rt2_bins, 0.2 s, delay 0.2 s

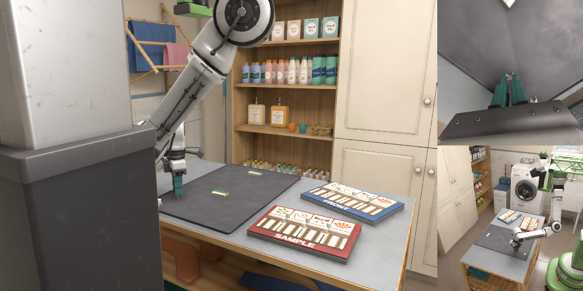R 556 405 31, 1 0 -100, -59 -81 0, 12. Base. Camera -271 -338 472, 80 55 -24, 56 -83 -2

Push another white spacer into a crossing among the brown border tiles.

0 130 124 145 128 128 127 237 128 128 128
